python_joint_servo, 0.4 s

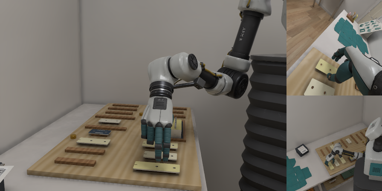R joints 1 10 109 32 -77 -34, 430 -208 70, 2 1 -100, 79 62 2, 49, tips 15 15 125, 24 79 125, 7 79 126, -10 40 66, -21 39 59. Torso joints 443. Base. Camera 907 210 341, -68 -71 -20, -72 69 2
arm.servo_j([0.022, 0.177, 1.899, 0.555, -1.350, -0.585])
arm.gripper.move(0.049)
arm.move_thumb(0.015, 0.015, 0.125)
arm.move_index(0.024, 0.079, 0.125)
arm.move_middle(0.007, 0.079, 0.126)
arm.move_ring(-0.010, 0.040, 0.066)
arm.move_little(-0.021, 0.039, 0.059)
torso.move(0.443)
base.move(0.000, 0.000, 0.000)

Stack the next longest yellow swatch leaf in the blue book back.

arm.servo_j([0.017, 0.177, 1.892, 0.555, -1.340, -0.591])
arm.move_thumb(0.015, 0.014, 0.125)
arm.move_ring(-0.010, 0.040, 0.065)
